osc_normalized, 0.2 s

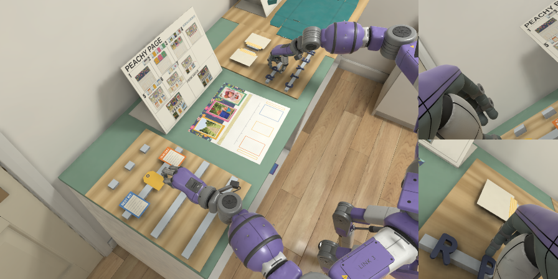R 657 -356 28, 0 1 -100, 99 -11 0, 20, tips 15 23 125, 15 73 125, 6 44 74, -10 40 66. L 695 357 104, 71 1 -71, -71 -1 -71, 20, tips 15 -30 125, 24 -65 125, 6 -65 125, -10 -40 66. Base. Camera 364 666 947, 30 -48 -82, -85 -53 0

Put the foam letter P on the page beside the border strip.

[0.000, 0.000, 0.000, 0.000, 0.000, 0.000, 0.65, 0.000, 0.000, 0.000, 0.000, -0.006, 0.000, 0.000, 0.000, -0.006, 0.000, 0.000, -0.008, 0.000, 0.000, 0.000, 0.000, 0.000, 0.000, 0.58, 0.000, 0.000, 0.000, 0.000, 0.000, 0.000, 0.000, 0.000, 0.000, 0.000, 0.000, 0.000, 0.000, 0.000, 0.000]
